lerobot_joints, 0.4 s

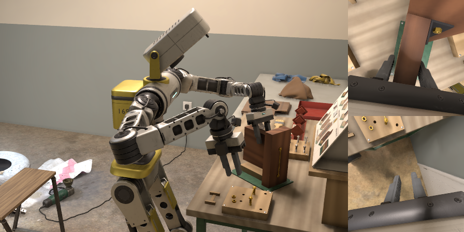R joints 66 85 -49 123 86 -91 141, 385 -360 1053, 30 -1 -95, 93 -23 30, 24. L joints 69 42 -66 109 71 -85 21, 470 118 975, 25 -23 -94, -66 -75 0, 50. Torso joints 426. Base. Camera 477 -1584 1667, -21 92 -33, 97 22 0
{"right_j1.pos": 65.9, "right_j2.pos": 85.0, "right_j3.pos": -49.4, "right_j4.pos": 123.5, "right_j5.pos": 86.3, "right_j6.pos": -91.1, "right_j7.pos": 140.7, "right_grip.pos": 22, "left_j1.pos": 69.4, "left_j2.pos": 41.7, "left_j3.pos": -66.1, "left_j4.pos": 109.4, "left_j5.pos": 71.4, "left_j6.pos": -85.3, "left_j7.pos": 21.1, "left_grip.pos": 45, "t1.pos": 426.4, "forward.pos": 0.0, "left.pos": 0.0, "turn_left.pos": 0.0}

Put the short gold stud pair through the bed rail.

{"right_j1.pos": 65.9, "right_j2.pos": 84.9, "right_j3.pos": -49.4, "right_j4.pos": 123.4, "right_j5.pos": 86.3, "right_j6.pos": -91.2, "right_j7.pos": 140.7, "right_grip.pos": 22, "left_j1.pos": 75.3, "left_j2.pos": 40.4, "left_j3.pos": -62.4, "left_j4.pos": 108.7, "left_j5.pos": 77.3, "left_j6.pos": -91.9, "left_j7.pos": 21.8, "left_grip.pos": 45, "t1.pos": 426.3, "forward.pos": 0.0, "left.pos": 0.0, "turn_left.pos": 0.0}
